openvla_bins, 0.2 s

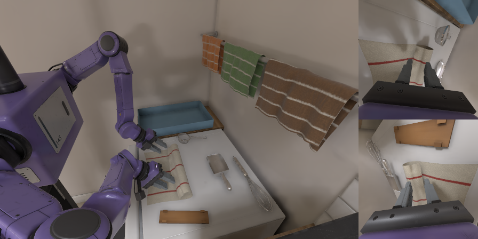R -44 254 663, 67 51 53, -70 66 25, 33. L -89 142 828, 67 51 54, 71 -66 -26, 33. Base. Camera 644, -2 -82 -57

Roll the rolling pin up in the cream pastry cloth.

132 116 134 123 116 147 109 136 127 118 123 114 148 109 128 128 128
